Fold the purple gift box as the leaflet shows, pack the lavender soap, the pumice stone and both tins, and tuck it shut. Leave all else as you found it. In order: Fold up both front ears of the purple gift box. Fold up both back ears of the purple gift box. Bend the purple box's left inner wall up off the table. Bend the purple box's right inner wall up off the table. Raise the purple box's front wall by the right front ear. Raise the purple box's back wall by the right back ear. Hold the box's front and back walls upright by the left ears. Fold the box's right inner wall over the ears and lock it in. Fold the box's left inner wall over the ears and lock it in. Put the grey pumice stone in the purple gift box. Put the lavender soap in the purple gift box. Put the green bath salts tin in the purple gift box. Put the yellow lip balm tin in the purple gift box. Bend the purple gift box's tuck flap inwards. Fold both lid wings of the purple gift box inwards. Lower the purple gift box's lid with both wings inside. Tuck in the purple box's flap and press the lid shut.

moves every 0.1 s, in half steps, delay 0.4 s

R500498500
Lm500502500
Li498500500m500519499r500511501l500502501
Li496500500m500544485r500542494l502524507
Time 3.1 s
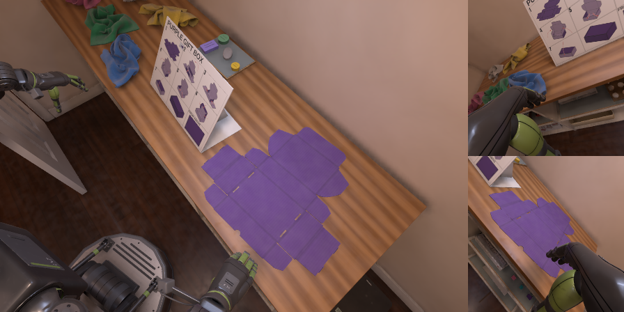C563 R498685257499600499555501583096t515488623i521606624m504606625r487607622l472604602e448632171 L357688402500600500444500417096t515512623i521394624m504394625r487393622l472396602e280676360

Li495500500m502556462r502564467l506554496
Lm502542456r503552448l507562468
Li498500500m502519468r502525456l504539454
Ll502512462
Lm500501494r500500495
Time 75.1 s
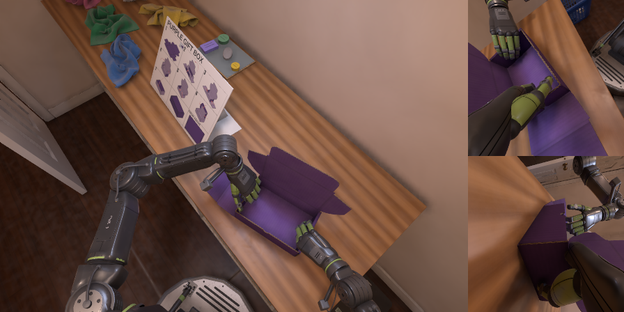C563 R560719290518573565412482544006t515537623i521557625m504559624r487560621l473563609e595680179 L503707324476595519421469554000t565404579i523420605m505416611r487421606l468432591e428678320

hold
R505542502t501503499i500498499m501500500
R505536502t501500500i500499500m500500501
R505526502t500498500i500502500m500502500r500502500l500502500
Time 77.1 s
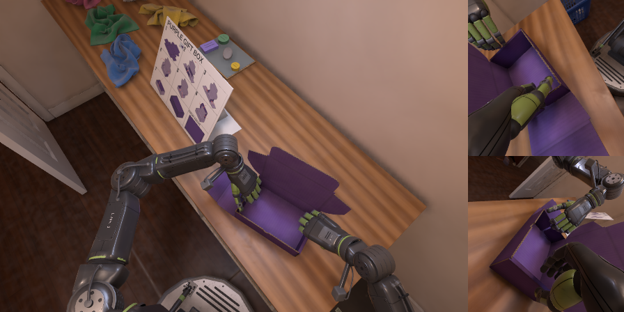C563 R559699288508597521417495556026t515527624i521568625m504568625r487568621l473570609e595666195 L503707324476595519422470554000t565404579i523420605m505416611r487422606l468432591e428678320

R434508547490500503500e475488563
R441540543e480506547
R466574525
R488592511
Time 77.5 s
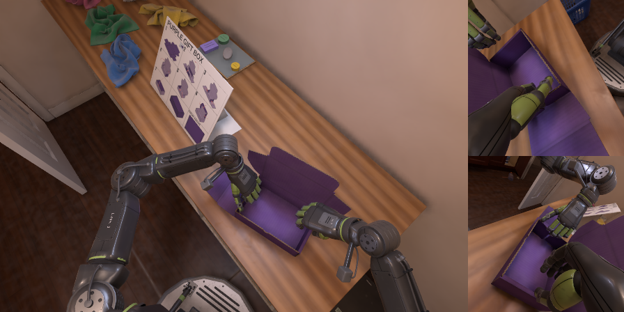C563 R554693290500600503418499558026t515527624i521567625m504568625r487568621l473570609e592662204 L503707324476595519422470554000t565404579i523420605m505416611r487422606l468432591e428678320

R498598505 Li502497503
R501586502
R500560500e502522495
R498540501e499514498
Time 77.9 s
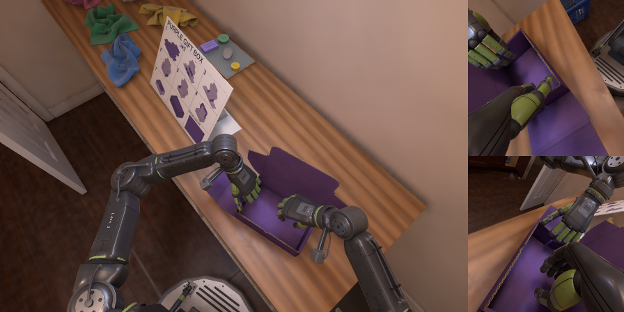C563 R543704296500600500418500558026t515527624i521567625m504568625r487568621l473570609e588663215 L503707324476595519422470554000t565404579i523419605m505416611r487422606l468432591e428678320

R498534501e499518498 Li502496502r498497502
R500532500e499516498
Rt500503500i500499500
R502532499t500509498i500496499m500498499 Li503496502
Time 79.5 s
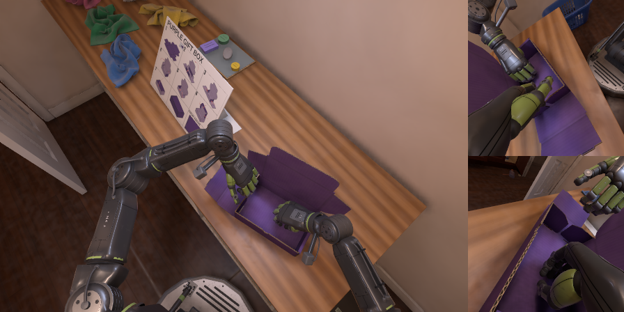C563 R543721298500600502418499558013t516536622i521562624m504566624r487568621l473570609e588673214 L499694326476596517422471555000t565404579i524419605m505416611r486421606l468432591e428671321

Rt498479502m499503501
R502504499i500496500m500498500
Rt500500499i500490499m500495499
Rt500503499i500490498m500495498
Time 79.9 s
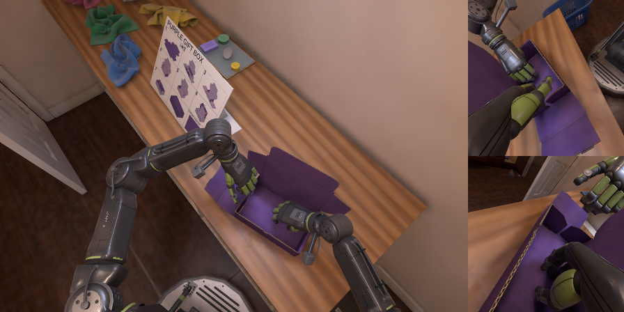C563 R543720298500600501418499558038t514522626i521577627m504572627r487568621l473570609e588672215 L499694326476596517422471555000t565404579i523419605m505416611r487422606l468432591e428671321

Rt501505499 L497496499499500498500
R502516495498500501500t501507499i500497499m500498499 L475486518493500490500
R502530495t502508499 L448474539484500479500
R499534494496498502500t502509499 L431470553479500470500
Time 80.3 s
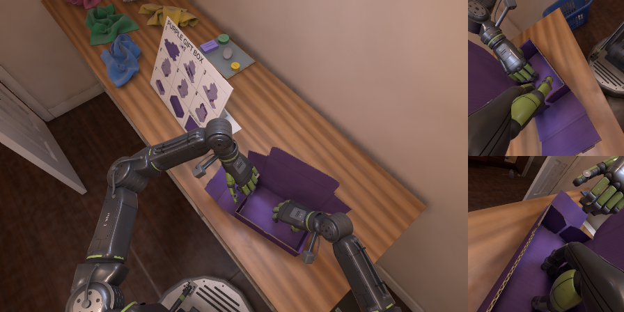C563 R543720298500600502418499558040t513514626i521570626m504569626r487568621l473570609e588672215 L499694326476596517422471555000t565404579i523419605m505416611r487422606l468432591e428671321

Rt502510500 L425474559478500468500
R500532496t503512500 L426476560479500470500
Rt503514499 L428476557478500471500
R500532496500500504500t503515499 L427476555478500471500
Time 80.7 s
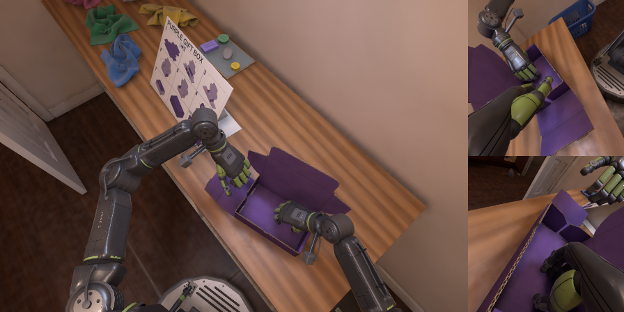C563 R544721298501600501419500558035t513517624i521567625m504567625r487568621l473570609e588673214 L493690331486599510419483557000t565404579i523419605m505416611r487422606l468432591e422672321

Rt503516498 L429478554480500472500
Rt504517498 L454486536488500482500
Rt504519497i499499500 L483496516494500494500
Rt504520497
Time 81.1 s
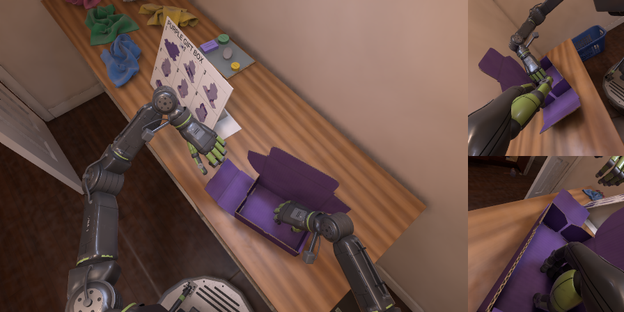C563 R544721298501600500418501558034t513518625i521568625m504567625r487568621l473570609e588673215 L477685343510599493419512557000t565404579i523419605m505416611r487422606l468432591e409675319

Rt505522497
Rt505522496
Rt505523496
Rt505523495 L502500504
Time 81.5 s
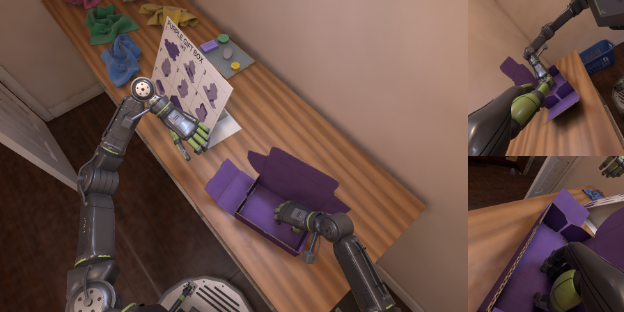C563 R544721298501600500418501558033t513519625i521568625m504567625r487568621l473570609e588673215 L469682349522596485421527555000t565404579i523419605m505416611r487422606l468432591e406675318

Rt505524495i500498500 L503502505
Rt505524494
Rt505519495
Rt500498501m500502501
R504528491t497485504i501506503m500504502
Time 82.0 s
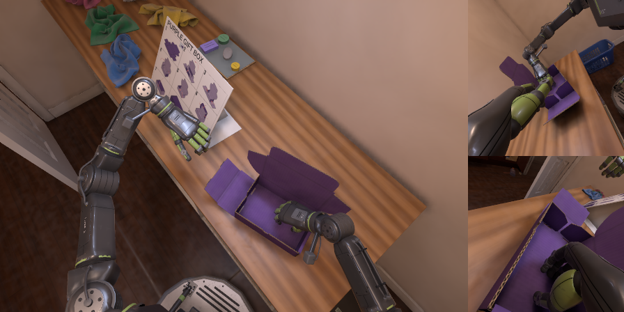C563 R544721297501600500418501558031t514522625i521568625m504567625r487568621l473570609e588673215 L469682349521597485421526556000t565404579i523419605m505416611r487422606l468432591e406675318

Rt496483504i501508503 Lt501501501i500500501
Rt496484503i501509503m500505502 Lt509515510i499496509m500498502r500499501
Rt496484503i501510503m500505502 Lt509545529i498487518m500492508r500494507l500496505
Rt496483503i501511503 Lt487575542i498476516m500486511r500484513l502485513
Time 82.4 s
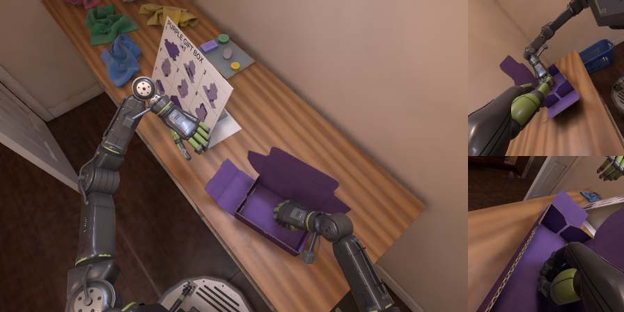C563 R543721298498600502418497558003t519544620i520561623m504564624r487568621l473570609e588674215 L469683350521597485421526555000t565404579i523419605m505416611r487422606l468432591e406675318

Rt497482503i502512503m500505502 Lt447590534m500485510r501478513l502469511
Rt497482503i502513503m499505502 Lt447566518i499490502m500486506r501482508l504472506
Rt497482503i502513503 Lt459538501r501490503l502480498
Rt497482503i501513502 Lt484515496r500496501l501494498
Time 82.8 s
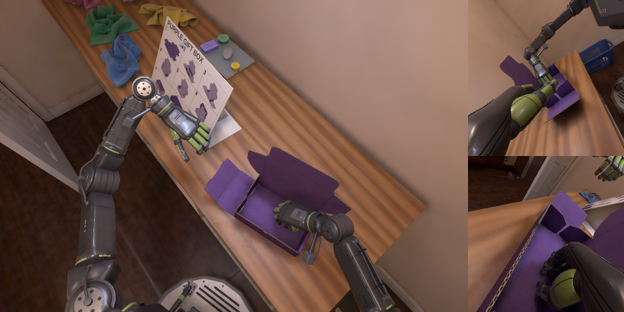C563 R543721298498600502419497558013t517536622i521562624m504566625r487568621l473570609e588674214 L469682350521597485421526555000t573419590i522414615m504413614r487420608l468431592e407675318

Ri501512502 Lt492506498r500497500
Rt498485502i501511501 Lt497503499
Rt498486502i500508501m500501500 Ll500497498
hold
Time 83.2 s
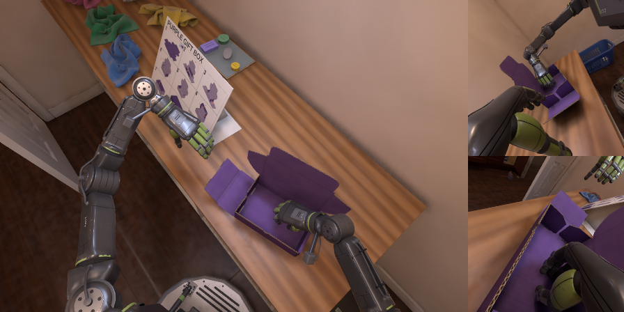C563 R543721298498600502419497558024t515528623i521566626m504569626r487568621l473570609e588674214 L469682350521597485421526555096t520508624i521394624m504394625r488396621l471396603e407675318

Ri500503500m501499500
Rt499491501i500502500m501498499
Rt499492501i500501500m500497499
Ri499500500m500498499
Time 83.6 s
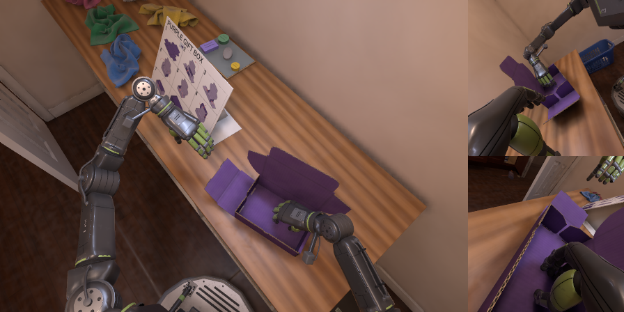C563 R543720298499600502418498558033t515523624i522573627m503570626r487568621l473570609e588673215 L469682350521597485421526555096t515512623i521394624m504394625r487394621l472399604e407675318

Rt499494502i500499500
Ri500498500
Rt500495501i500497499
Rt500496501i500496499
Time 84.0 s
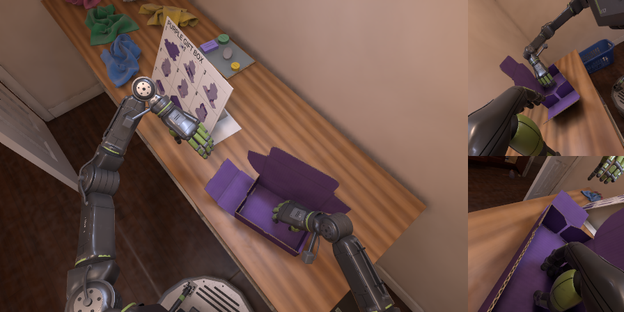C563 R543720298500600501418499558033t514522625i521573626m504568625r487568621l473570609e588673215 L469682350521597485421526555096t515513623i521394624m504394625r487394621l473399604e407675318

hold
Rt500497501i500498500
hold
Rt500497500
Rt500498500
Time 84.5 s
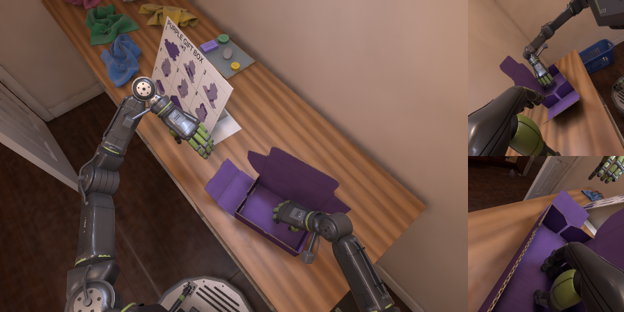C563 R543720298500600501418500558030t514523625i521569626m504568625r487568621l473570609e588673215 L469682350521597485421526555096t515513623i521394624m504394625r487394621l473399604e407675318

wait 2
Rt500499501
hold
Rt501500500
hold
Rt501501500
Ri499499500
Rt501502501
hold
Rt501503501
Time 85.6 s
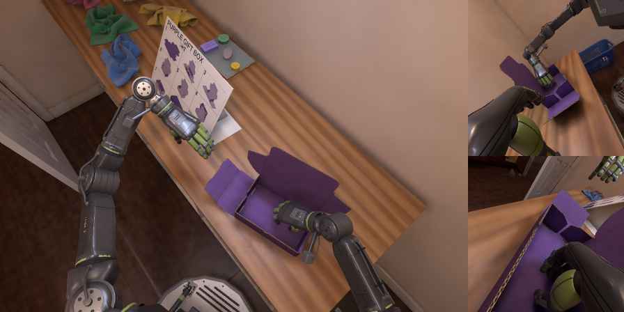C563 R543721298500600501418500558029t515524624i521568625m504568625r487568621l473570609e588673215 L469682350521597485421526555096t515513623i521394624m504394625r487394621l472398604e407675318

hold
Rt501503500
hold
Rt501503500i501500500
hold
hold
Rt501504500
hold
hold
hold
Rt500505500
hold
hold
hold
hold
hold
Rt500505500
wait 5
Ri499500499
hold
Rt501505499
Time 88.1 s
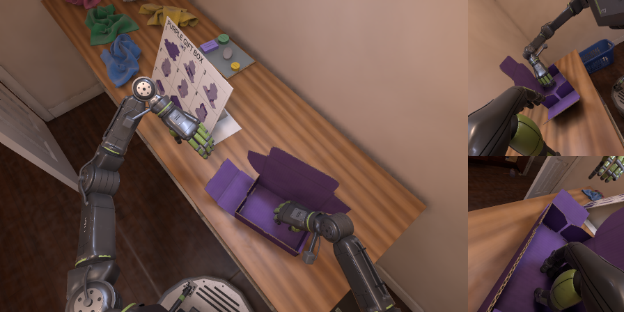C563 R543721298501600500418500558026t515526625i521567625m504568625r487568621l473570609e588673215 L469682350521597485421526555096t515512623i521394624m504394625r487394621l472397603e407675318

Ri500500501
hold
hold
hold
Ri501501500
Rt500506500
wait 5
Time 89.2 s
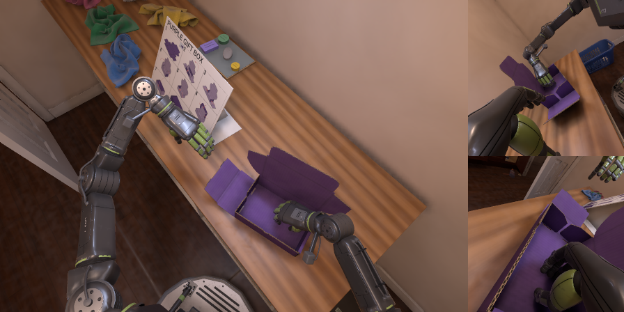C563 R544721298501600501418500558026t515527624i521567625m504568625r487568621l473570609e588673215 L469682350521597485421526555096t515512623i521394624m504394625r487394621l472397603e407675318

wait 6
Rt500505499
hold
hold
Ri499501501
hold
hold
hold
hold
Rt501506500
hold
Ri500502500
hold
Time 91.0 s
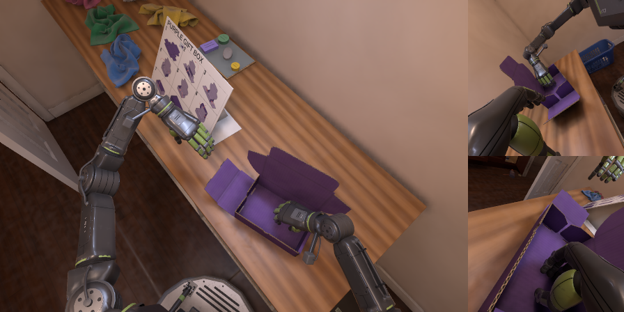C563 R543721297500600501418500558026t515526624i521567626m504568625r487568621l473570609e588673215 L469682350521597485421526555096t515512623i521394624m504394625r487394621l472397603e407675318

Ri500502500
hold
Ri501502500
hold
hold
Rt501505500
Ri500500501
hold
hold
Rt501505499
hold
Ri499501500
Ri499501500
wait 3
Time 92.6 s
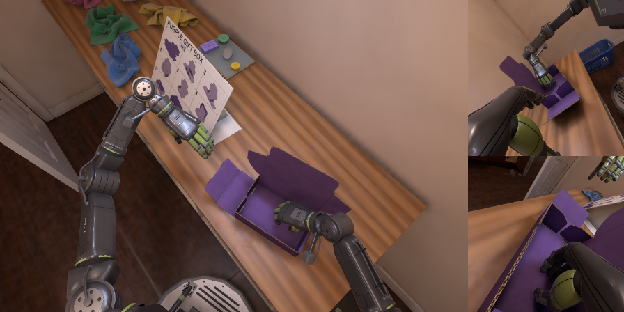C563 R543721298500600501418500558027t515526624i521567626m504568625r487568621l473570609e588673215 L469682350521597485421526555096t515512623i521394624m504394625r487394621l472397603e407675318

hold
Rt502506499
hold
hold
hold
Rt502507500
hold
Ri500500499
hold
hold
Ri500500501
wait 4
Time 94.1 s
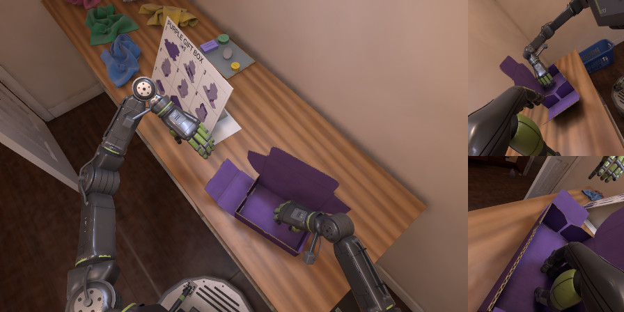C563 R544721298501600500418500558026t515527624i521568625m504568625r487568621l473570609e588673215 L469682350521597485421526555096t515512623i521394624m504394625r487394621l472397603e407675318

hold
hold
hold
Ri501501500
hold
hold
hold
Rt501505499
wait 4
Ri499500500 L502522499499500498500t500497501i500502501m500503500r500502500l500501500e486508494
L503546496498498496500t500495501i500505501m500505500r500505500l500502501
L503556496498498496500t500490503i500505502m500502501l500502501
Rt501506500 L503554496495498496500t500494501m500505500r500505500l500502501
L504554498i500500499m500505500
